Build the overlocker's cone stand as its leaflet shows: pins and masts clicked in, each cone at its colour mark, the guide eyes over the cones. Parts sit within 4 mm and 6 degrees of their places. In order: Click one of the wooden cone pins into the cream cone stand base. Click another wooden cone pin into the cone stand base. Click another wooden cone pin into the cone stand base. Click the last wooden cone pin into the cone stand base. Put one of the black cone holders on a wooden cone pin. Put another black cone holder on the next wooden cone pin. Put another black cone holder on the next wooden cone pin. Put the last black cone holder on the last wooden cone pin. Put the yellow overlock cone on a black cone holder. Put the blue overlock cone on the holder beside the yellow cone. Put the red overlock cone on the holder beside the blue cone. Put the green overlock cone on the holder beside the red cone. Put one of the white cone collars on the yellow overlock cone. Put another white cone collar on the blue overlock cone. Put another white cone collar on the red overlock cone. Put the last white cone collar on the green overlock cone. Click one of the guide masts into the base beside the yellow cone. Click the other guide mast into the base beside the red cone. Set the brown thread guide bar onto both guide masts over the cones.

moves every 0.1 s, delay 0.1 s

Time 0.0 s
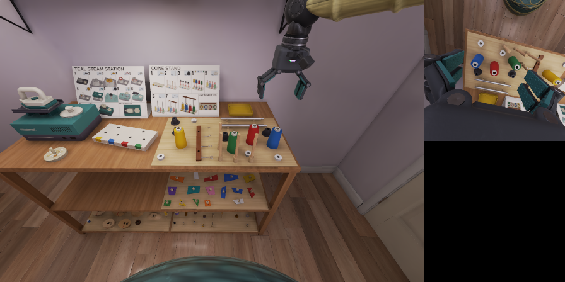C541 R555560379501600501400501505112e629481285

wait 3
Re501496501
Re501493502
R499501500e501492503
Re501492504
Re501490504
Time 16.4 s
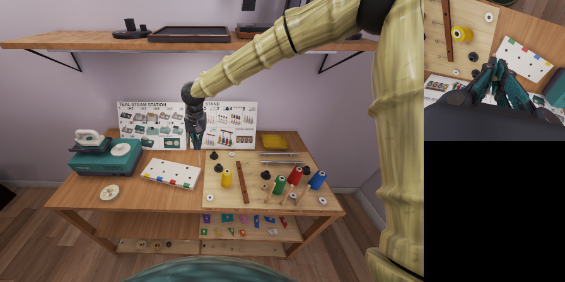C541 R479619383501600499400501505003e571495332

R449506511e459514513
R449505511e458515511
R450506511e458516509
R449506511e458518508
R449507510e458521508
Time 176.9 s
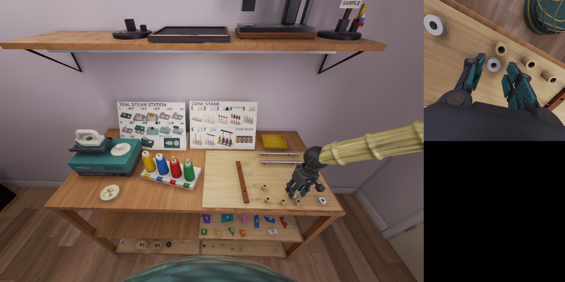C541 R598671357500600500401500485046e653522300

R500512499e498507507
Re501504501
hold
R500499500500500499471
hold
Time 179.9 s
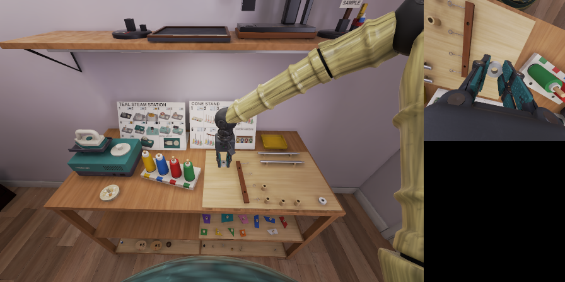C541 R508640377500600499400500499027e590503334

R449489513501503501500e463503511
R449490512e462505510
R449490512500502500500e461506510
R449490513e461507509
R450492513501502500500e461508508
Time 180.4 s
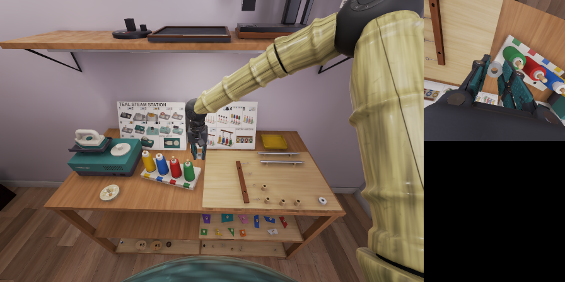C541 R480634384500600499400500503027e569506340

R453495511e463509507
R458497510501501501500e467509506
R470500507e476508504
R481503505e485507503
R490503503
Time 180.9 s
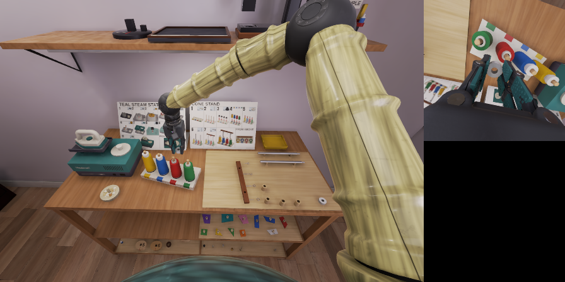C541 R456632389500600499400500506027e550511344

R496503501500501500500
R498503500
R499502500
hold
hold
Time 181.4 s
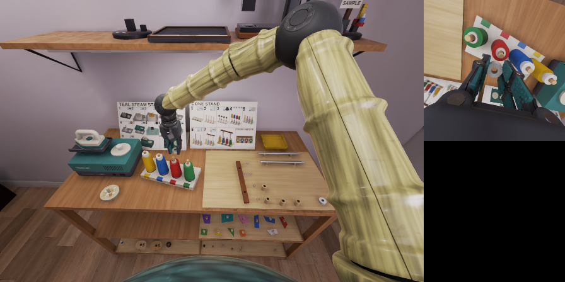C541 R453634390500600499400500506027e546513345

hold
hold
R497500493
R495500486500500501500
R495501485
R496503489
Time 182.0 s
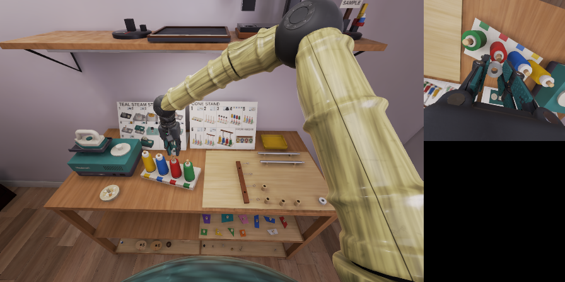C541 R452634387499600499400499506027e546511344

R498507494499500501500
R499509498e502508504
R499511499e500509505
R499513499
R499514499
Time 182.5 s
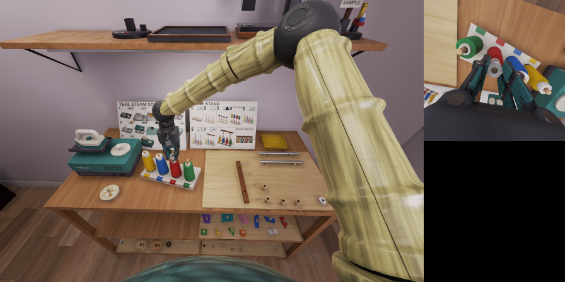C541 R451638384498600498400498506027e545513345

R498514499500500500519
R499509500
hold
hold
hold
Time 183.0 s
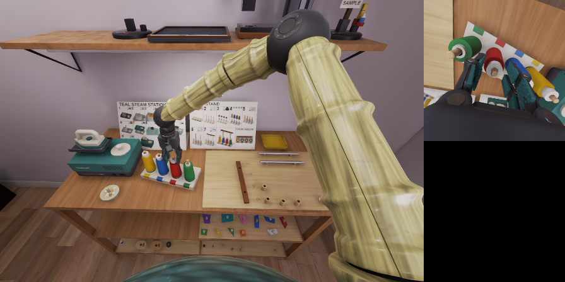C541 R450644383498600498400498506046e543516346

hold
hold
R500489499
R502476499e508489495
R511467497e519482492
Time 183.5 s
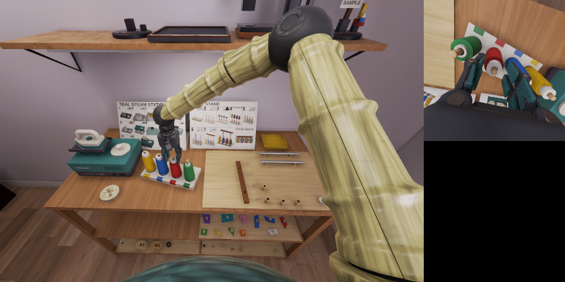C541 R450640383498600499400498506046e543514345

R523465495e528477488
R537475493e536478488
R548490491e541484489
R552501490e542488490
R552506490e541492491
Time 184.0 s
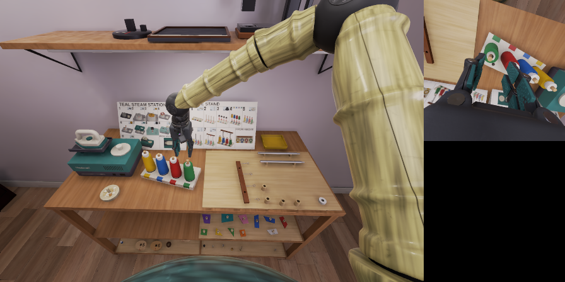C541 R469628380498600499400498506046e560503340

R551509489e539494491
R551511489e537496491
R550512490e536497490
R550512490e536499490
R550512490e536500489
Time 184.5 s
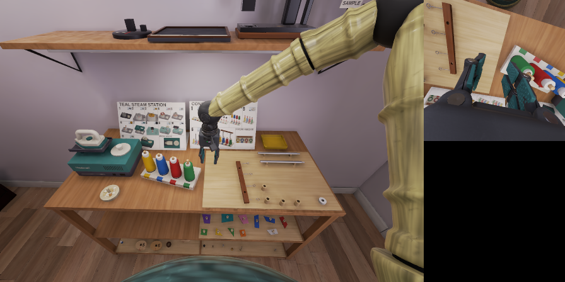C541 R497634375498600499400498506046e582500334

R551512490500500499500e536500487
R551512489e536501486
R550512489e534502486
R550512490e535502485
R550512490e535504483
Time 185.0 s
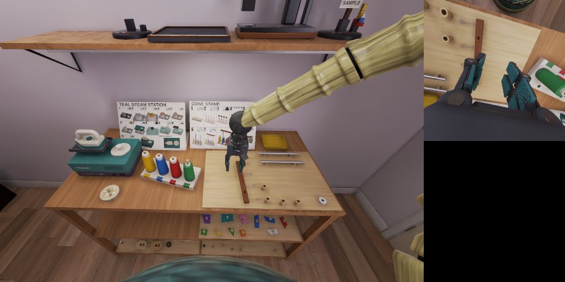C541 R526641370498600499400498506046e603501327

R550512490e535505482
R550512490e534506481
R549512490e534506480
R549512490e534507479
R550511490e533507478
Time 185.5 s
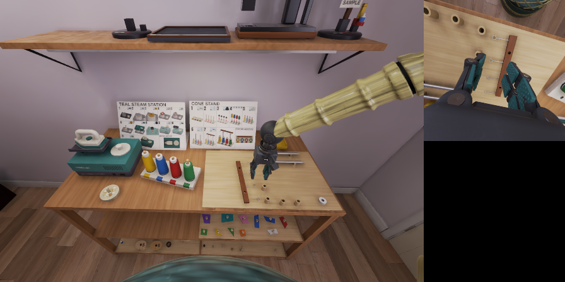C541 R554647365498600500400498506046e623504316

R550512490e533509477
R550512490e531510476
R550512490e531511474
R549512490e530512473
R549512490e529512473
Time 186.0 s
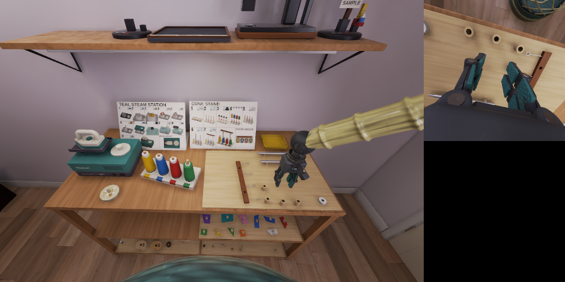C541 R583654360498600500400498506046e643510302

R550512491e528513472
R550512491e526513471
R550512491e525514470
R549511491e523514470
R548511491e521514471
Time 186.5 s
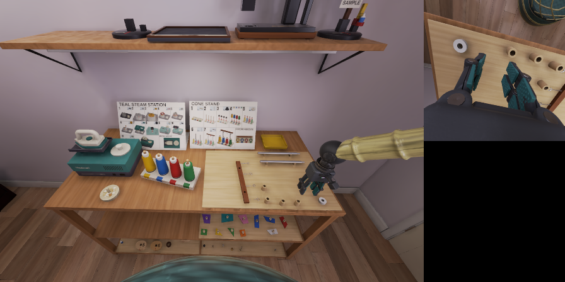C541 R611661355499600500400499506046e659518285

R545511492e518514475
R536508494e513510480
R524506496e508506487
R512502499
R502499500501500499500
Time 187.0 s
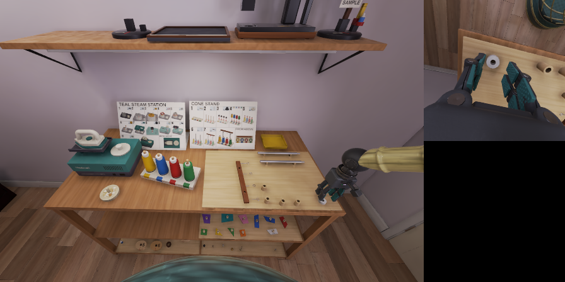C541 R631666352499600500400499506046e669525272

R499499500
hold
R500501500
R500510499499500499500
R501518498
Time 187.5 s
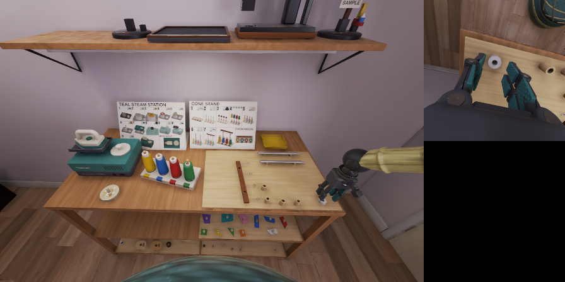C541 R631667352500600500400500506046e669525272

R501521499e500511512
R500519500e501511510
R500511500
R499503500
hold
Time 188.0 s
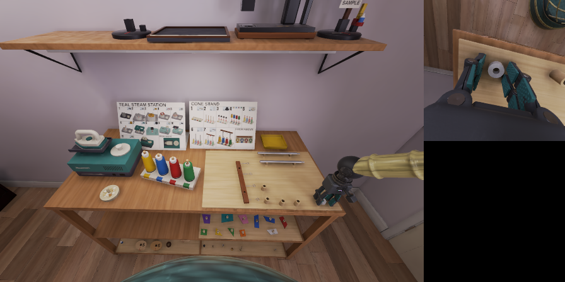C541 R632676351500600499400500506046e668529278

R499499499500500500471
hold
hold
hold
R499499500
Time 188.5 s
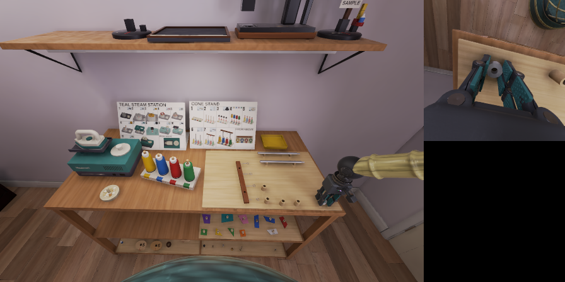C541 R632676351500600499400500506027e668529278

hold
hold
R497489501
R491480502
R476476505e492486504
R461477509e486484515
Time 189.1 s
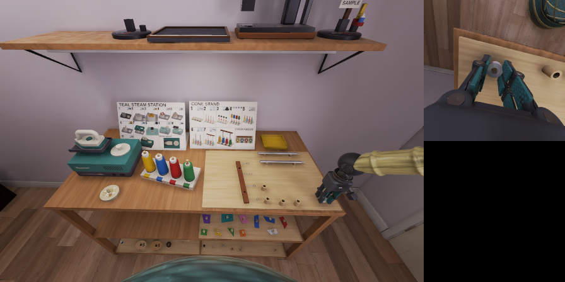C541 R629670352500600500400500506027e667527277

R453481511e480483525
R451484511e478484528
R451485511e476485529
R451486511e475487529
R450486512e475488528
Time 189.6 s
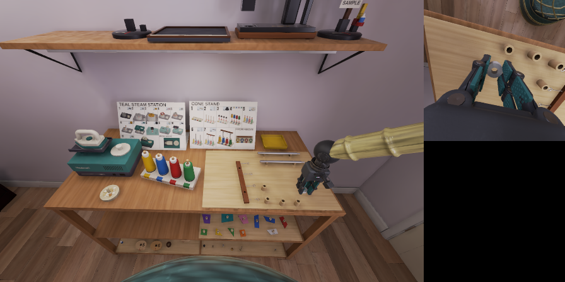C541 R602661357501600499400501506027e656517290

R450487512e473489528
R450487511e471489528
R450487511e470490527
R450487512e469490526
R450487512e468491525
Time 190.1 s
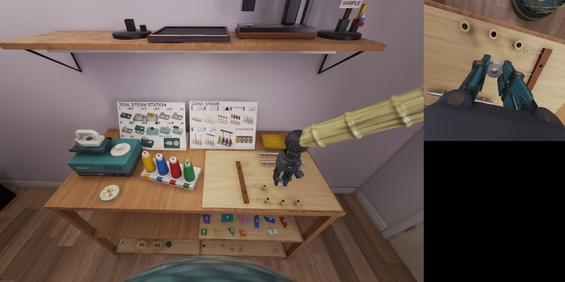C541 R574654364500600499400501506027e639510307

R451487512e468492523
R451487512e467493522
R450487512e467494521
R450487512e466495520
R450488512e466496519
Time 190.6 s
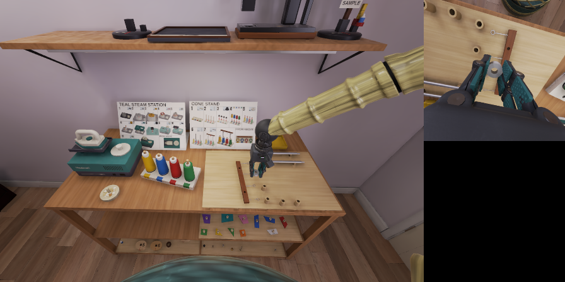C541 R546647370500600499400500506027e620505320

R450487512e466496518
R451487512e466497517
R450488512e465498516
R450488512e465499515
R450487512e465500514
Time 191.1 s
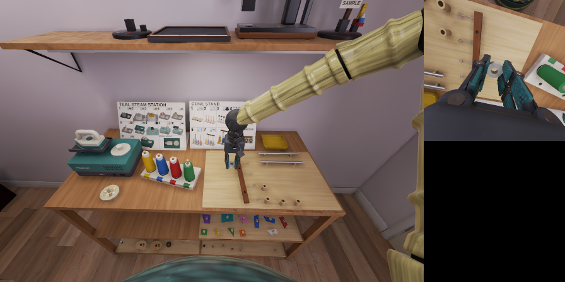C541 R518640376500600499400500506027e600503330

R450487512e465501513
R450488512e464502512
R450489512e463503511
R450490512e464504511
R453493511e466506510
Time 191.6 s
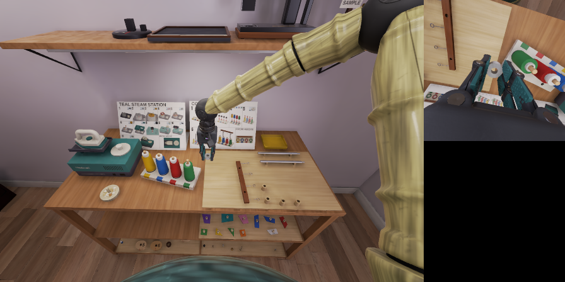C541 R490633382500600499400500506027e579503337

R460496509e469506509
R471499507e477506506
R481501505e485505504
R490503502e492504503
R495503501e496502502
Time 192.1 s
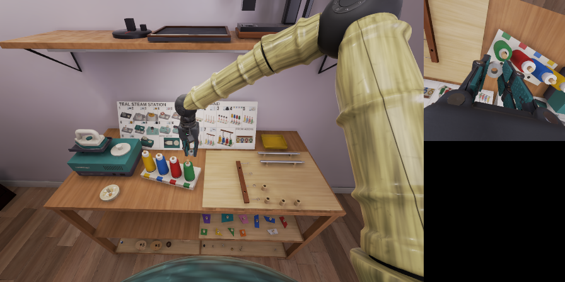C541 R473632386499600499400499506027e564506341

R498503500e498502502
R499502500e499501501
hold
hold
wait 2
R497501493
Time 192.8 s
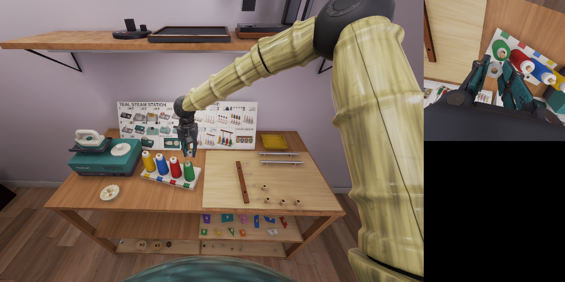C541 R472633386499600499400499506027e563507342

R493501486
R493502485e495497498
R494503489e498500500
R497506494
R499509497
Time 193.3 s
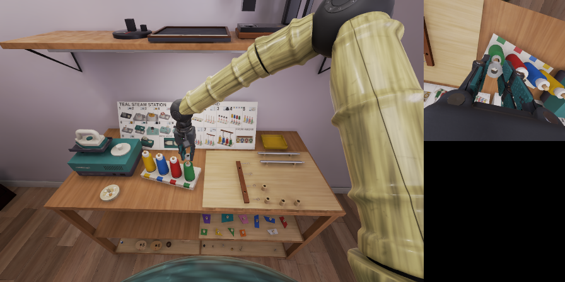C541 R469634380499600499400499506027e561506341

R499512498
R499514499
R499515499
R500514499500500500519
R500508500
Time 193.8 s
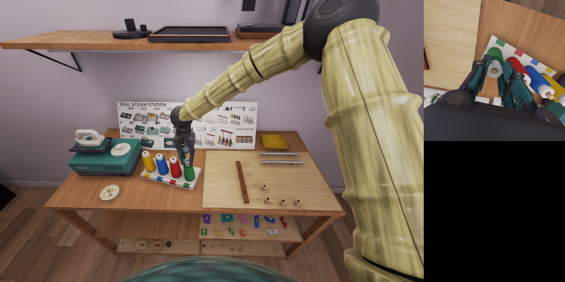C541 R469641379499600499400499506027e558509343

hold
hold
hold
hold
R500489499e507497498
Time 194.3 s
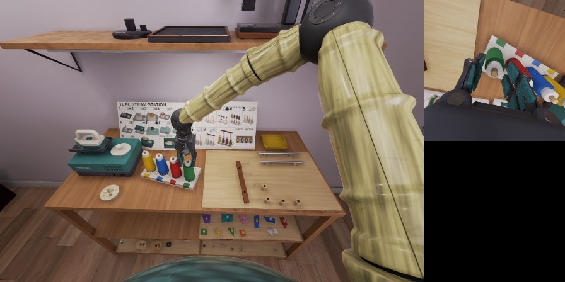C541 R469643379499600499400499506046e557510343

R501476500
R507463501502495500500
R515457502503490500500e526478484
R529466505504488500500e538483485
R544481509505486500497e545490487
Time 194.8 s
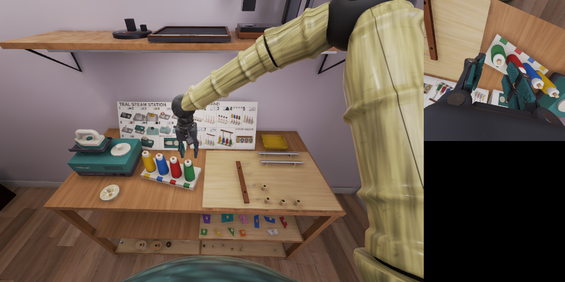C541 R474627380499600502400499496046e565502339

R551495511505485501500e548497489
R552506511505485501500e548504491
R551512510505484501500e547508492
R550514510505483501500e547511491
R549516510506483502500e548515490
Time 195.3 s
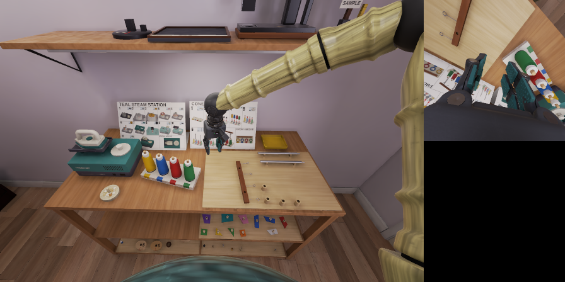C541 R502627387494599512406498467043e591502332

R548517510506484502497e549518489
R547516509505483502500e549521488
R546515509505483503497e551524485
R546516509505483504500e552527482
R546516509505483504500e551530481
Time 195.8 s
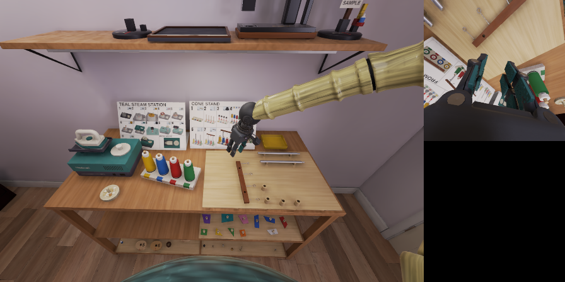C541 R528636393484597519422499438039e619513326

R546515510505483504500e550534479
R545515510505483504497e548537477
R545516510504483505500e546540475
R546516509504483505500e543543474
R547516509504483506500
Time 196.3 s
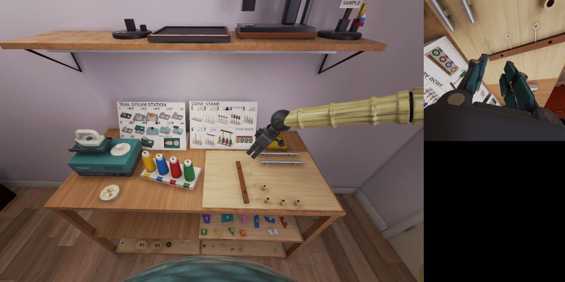C541 R554645398469593519446499416036e647532314

R548516510503483506500
R548516511503483505500
R548516510503484505500
R548516510502485506500e517535484
R549516510502485506500e511533491
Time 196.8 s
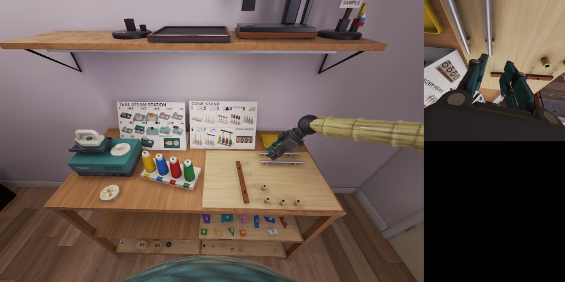C541 R582654404455588511475500403036e663554302

R548516510502486505500e506527496
R544515510501488504500e502522500
R534511507501491503500
R523507505501494501500
R511503502500497500500
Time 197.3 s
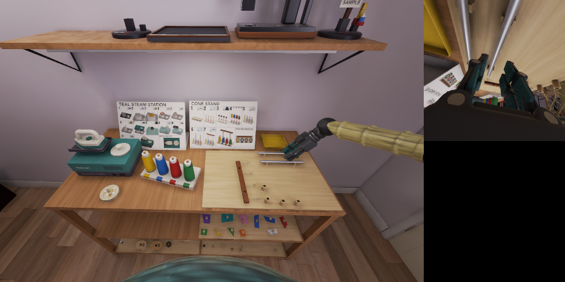C541 R605662409445584501498500400036e666568299

R502500501
hold
hold
R500506499
R501513499
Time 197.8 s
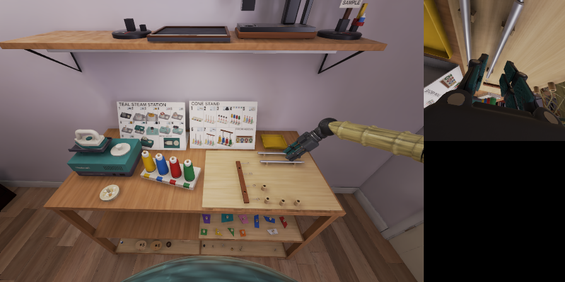C541 R607663410445584500499500400036e666569300

R501518500
R501521500501500499500
R500519499
R499513499
R499506499
